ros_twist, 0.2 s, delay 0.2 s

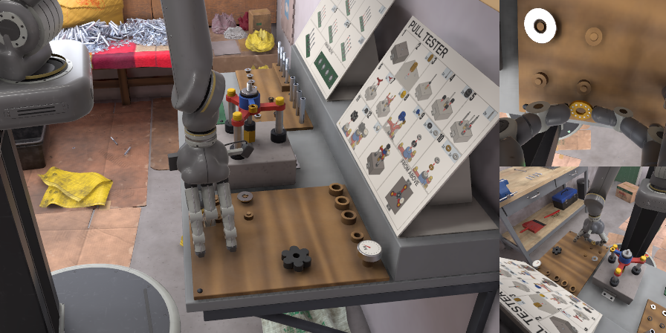R 359 -250 23, 0 0 -100, -1 -100 0, 25, tips 0 -27 158, 30 109 169, 0 21 159, -30 107 170. Camera 220 -1124 716, 22 81 -55, 97 -26 0

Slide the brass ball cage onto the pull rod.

twist: {linear: {x: 0.023, y: 0.120, z: 0.153}, angular: {x: 0.06, y: 0.12, z: -0.35}}
gripper: {position: 0.010}
thumb: {thumb_x: 0.000, thumb_y: 0.000, thumb_z: 0.000}
index: {index_x: 0.000, index_y: -0.007, index_z: 0.004}
middle: {middle_x: 0.000, middle_y: 0.000, middle_z: 0.000}
ring: {ring_x: 0.000, ring_y: -0.007, ring_z: 0.005}
